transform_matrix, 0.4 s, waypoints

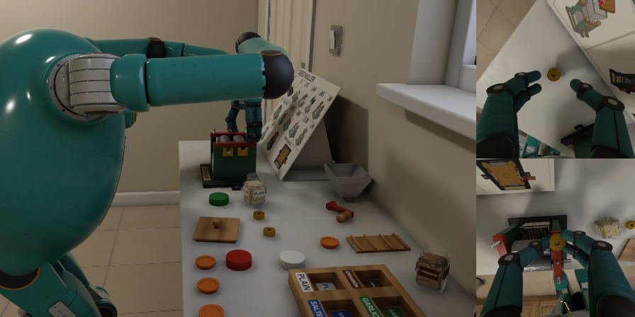R 489 -68 956, 3 -5 -100, -35 -94 3, 14, tips 0 -16 145, 12 15 146, -12 16 146. L 621 231 872, 0 0 -100, 41 -91 0, 45, tips 0 32 145, 12 -31 147, -12 -30 147. Base. Camera -103 -1102 1284, 45 84 -32, 89 -46 2
right matrix: 0.937 -0.347 0.034 0.489 -0.345 -0.937 -0.045 -0.068 0.048 0.031 -0.998 0.956; gripper: 0.014; thumb: 0.000 -0.016 0.145; index: 0.012 0.015 0.146; middle: -0.012 0.016 0.146
left matrix: 0.912 0.410 0.001 0.621 0.410 -0.912 0.004 0.231 0.003 -0.004 -1.000 0.872; gripper: 0.045; thumb: 0.000 0.032 0.145; index: 0.012 -0.031 0.147; middle: -0.012 -0.030 0.147
base: 0.000 0.000 0.000

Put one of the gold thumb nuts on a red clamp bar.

right matrix: 0.937 -0.346 0.034 0.489 -0.345 -0.938 -0.045 -0.068 0.047 0.030 -0.998 0.949; gripper: 0.000; thumb: 0.000 -0.003 0.139; index: 0.012 0.004 0.142; middle: -0.012 0.003 0.141
left matrix: 0.912 0.410 0.001 0.621 0.410 -0.912 0.004 0.231 0.002 -0.004 -1.000 0.871; index: 0.012 -0.031 0.146
